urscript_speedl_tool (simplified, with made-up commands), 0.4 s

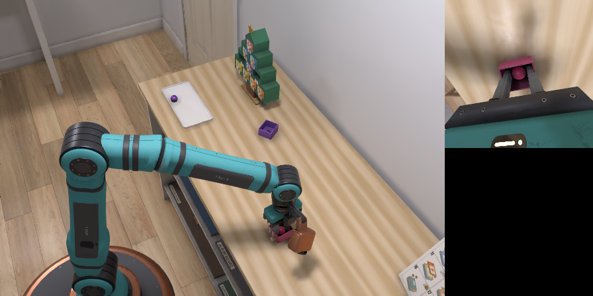R 146 1298 911, 0 100 0, 86 0 52, 33. Base. Camera 1322, -2 71 70, 100 3 0

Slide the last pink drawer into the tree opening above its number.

speedl(in_tool([-0.002, -0.011, -0.077, -0.01, 0.09, 0.38]), a=5)
rq_move(186)
set_base([0.000, 0.000, 0.000])
